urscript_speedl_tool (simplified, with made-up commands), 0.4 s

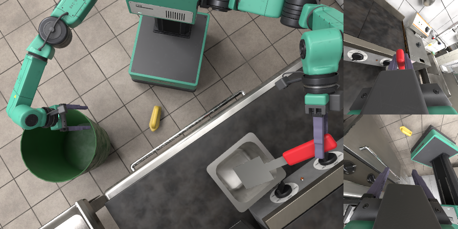R -332 1093 138, 57 82 10, -17 0 99, 65. L 331 654 9, 16 41 -90, -63 -66 -41, 18. Camera 1817, 0 99 14, 100 0 0

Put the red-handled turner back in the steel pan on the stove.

right: speedl(in_tool([0.000, 0.000, 0.000, 0.00, 0.00, 0.00]), a=5)
right: rq_move(47)
left: speedl(in_tool([-0.155, -0.098, 0.071, 0.11, 0.14, -0.06]), a=5)
left: rq_move(255)
